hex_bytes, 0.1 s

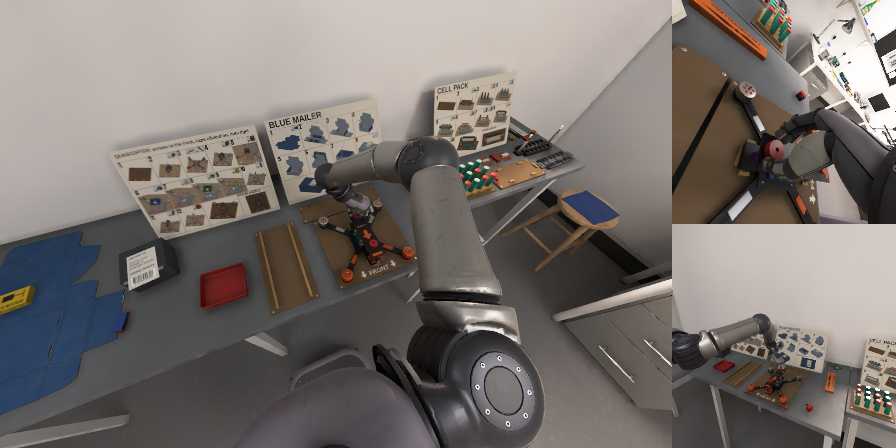R 75 593 453, 0 100 1, 100 0 -8, 31, tips 13 17 104, 20 61 106, 5 61 105, -8 34 55. Base. Head -22 55. Camera 666, 0 82 57, 100 0 0

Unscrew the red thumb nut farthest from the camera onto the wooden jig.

7FA7FD8047FC7F7AC79CD800800800800800800800800800800800800800800800800800
